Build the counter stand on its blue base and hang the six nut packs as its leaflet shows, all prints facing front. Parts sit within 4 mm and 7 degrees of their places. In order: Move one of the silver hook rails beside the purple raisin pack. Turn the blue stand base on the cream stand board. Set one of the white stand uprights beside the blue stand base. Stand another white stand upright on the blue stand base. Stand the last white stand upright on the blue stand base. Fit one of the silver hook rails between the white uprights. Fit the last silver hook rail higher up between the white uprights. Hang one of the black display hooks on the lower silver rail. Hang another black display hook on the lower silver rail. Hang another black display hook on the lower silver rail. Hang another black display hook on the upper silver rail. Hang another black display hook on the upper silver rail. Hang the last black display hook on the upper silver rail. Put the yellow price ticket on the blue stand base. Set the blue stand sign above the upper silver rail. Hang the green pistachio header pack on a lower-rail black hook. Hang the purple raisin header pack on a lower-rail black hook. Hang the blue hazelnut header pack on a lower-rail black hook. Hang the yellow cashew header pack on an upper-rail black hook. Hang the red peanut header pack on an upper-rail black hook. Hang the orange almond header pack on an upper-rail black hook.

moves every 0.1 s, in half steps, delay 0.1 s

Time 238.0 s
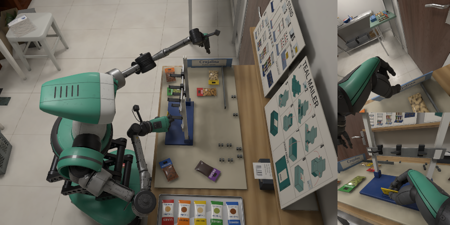C555 R479807454523571566597475493000t515541624i523554625m506554625r490543556l478542551e456794341 L538781549531595499495500400015t515475624i515432625m506457575r490459566l479461560e450782531

R509504505505502515500
R510506502510502518500
R507506497513500516500
R506510493515500515500
R504510494515502513500
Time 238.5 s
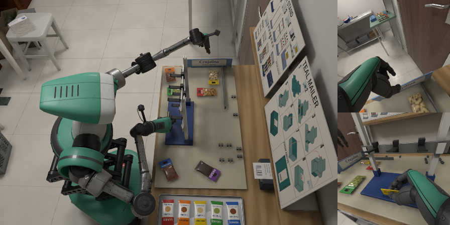C555 R480808454514568572599490491000t515541624i523554625m506554625r490543556l478542551e453797338 L538781549531595499495500400015t515475624i515432625m506457575r490459566l479461560e450782531

R503506497
Rm499491496
hold
hold
R499500498t501507498i499496499m500496498
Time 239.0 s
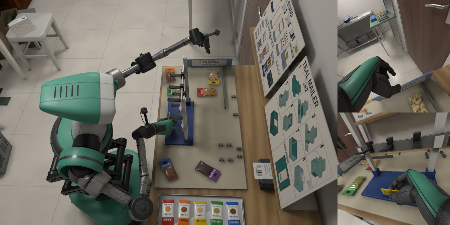C555 R481809454511565575599495490000t515541624i523554625m506553625r490543556l478542551e452798337 L538781549531595499495500400015t515475624i515432625m506457575r490459566l479461560e450782531

Rt500501500i500499500m501500500
Rt500499500i500501500m500501500
R500498500t500499500i500502500m500502500
R499498498t500498499i500503499m500502499
R499494494t500498500i500503500m500503500e501490493
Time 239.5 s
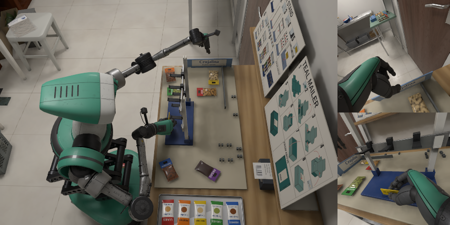C555 R481809453511565575599495490002t515538624i523556625m506556626r490543556l478542551e452798337 L538781549531595499495500400015t515475624i515432625m506457575r490459566l479461560e450782531

R498478475t500495500i500504500m500505500r500498504l500499503e493478475
R496462456500498500500r500499504
R495456448496496500500i500502500r500498507l501498506
R496460445491492500500
R499464442484484498500t500499500i500501500r500500504l500500503
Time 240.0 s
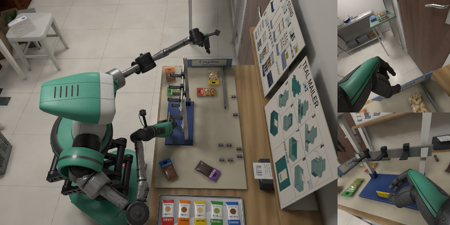C555 R480801444510567574600495492012t515534624i523560625m506561625r490541561l478540556e448790326 L538781549531595499495500400015t515475624i515432625m506457575r490459566l479461560e450782531

R497468438479478496500r500500502l500500502
R497470438477474497500r500500502e458444444
R500472439475472498500
R505472441474472496500r500500502l501500501
R510474443474472496500
